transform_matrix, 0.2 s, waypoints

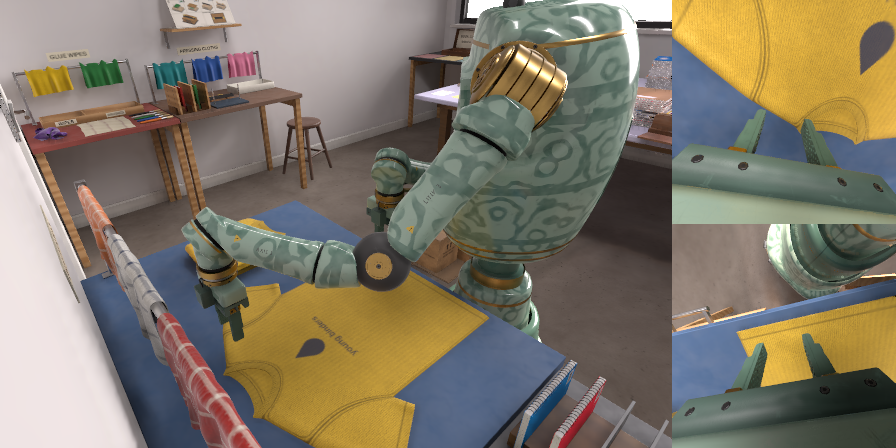R 268 30 821, 0 -1 -100, -82 57 -1, 49. L 513 389 826, 1 0 -100, -82 57 -1, 49. Base. Camera 132 878 1376, 26 -83 -50, -96 -28 -4
right matrix: -0.575 -0.818 0.004 0.268 -0.818 0.575 -0.009 0.030 0.005 -0.009 -1.000 0.821; gripper: 0.049
left matrix: -0.570 -0.822 0.009 0.513 -0.822 0.570 0.000 0.389 -0.005 -0.007 -1.000 0.826; gripper: 0.049
base: 0.000 0.000 0.000

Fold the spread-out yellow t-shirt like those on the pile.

right matrix: -0.580 -0.814 0.007 0.263 -0.814 0.580 -0.009 0.029 0.003 -0.011 -1.000 0.796
left matrix: -0.573 -0.819 0.010 0.509 -0.819 0.573 -0.003 0.387 -0.003 -0.010 -1.000 0.801
base: 0.000 0.000 -0.001
